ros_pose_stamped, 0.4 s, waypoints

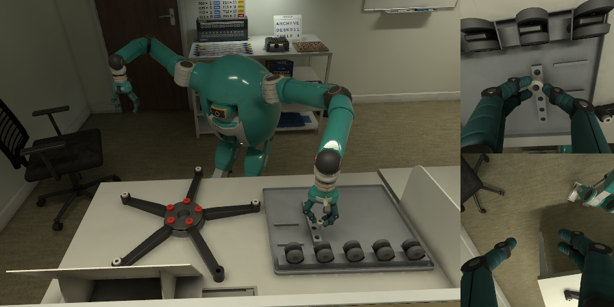R 284 -472 193, 1 0 -100, -35 94 0, 67, tips 0 -43 145, 12 41 147, -12 42 147. L 518 569 114, -3 2 -100, 33 -94 -3, 15, tips 0 16 145, 12 -17 147, -12 -15 146. Base. Camera 1273 675 872, -72 -41 -56, -48 88 -3
right_pose: {position: {x: 0.2842, y: -0.4717, z: 0.1925}, orientation: {x: -0.177, y: 0.984, z: -0.001, w: 0.003}}
right_gripper: {position: 0.0671}
right_thumb: {thumb_x: 0.0000, thumb_y: -0.0427, thumb_z: 0.1454}
right_index: {index_x: 0.0115, index_y: 0.0414, index_z: 0.1469}
right_middle: {middle_x: -0.0115, middle_y: 0.0415, middle_z: 0.1466}
left_pose: {position: {x: 0.5181, y: 0.5685, z: 0.1140}, orientation: {x: -0.985, y: -0.169, z: 0.011, w: 0.013}}
left_gripper: {position: 0.0147}
left_thumb: {thumb_x: 0.0000, thumb_y: 0.0161, thumb_z: 0.1449}
left_index: {index_x: 0.0115, index_y: -0.0165, index_z: 0.1467}
left_middle: {middle_x: -0.0115, middle_y: -0.0147, middle_z: 0.1456}
base: {forward: 0.0000, left: 0.0000, turn_left: 0.000}

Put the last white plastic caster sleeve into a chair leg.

right_pose: {position: {x: 0.2850, y: -0.4718, z: 0.1921}, orientation: {x: -0.172, y: 0.985, z: -0.002, w: 0.005}}
right_gripper: {position: 0.0679}
right_thumb: {thumb_x: 0.0000, thumb_y: -0.0431, thumb_z: 0.1454}
right_index: {index_x: 0.0115, index_y: 0.0417, index_z: 0.1469}
right_middle: {middle_x: -0.0115, middle_y: 0.0420, middle_z: 0.1465}
left_pose: {position: {x: 0.5219, y: 0.5653, z: 0.1505}, orientation: {x: -0.998, y: -0.038, z: 0.043, w: 0.029}}
left_gripper: {position: 0.0005}
left_thumb: {thumb_x: 0.0000, thumb_y: -0.0029, thumb_z: 0.1358}
left_index: {index_x: 0.0115, index_y: 0.0007, index_z: 0.1395}
left_middle: {middle_x: -0.0115, middle_y: -0.0027, middle_z: 0.1406}
base: {forward: 0.0004, left: -0.0004, turn_left: 0.000}
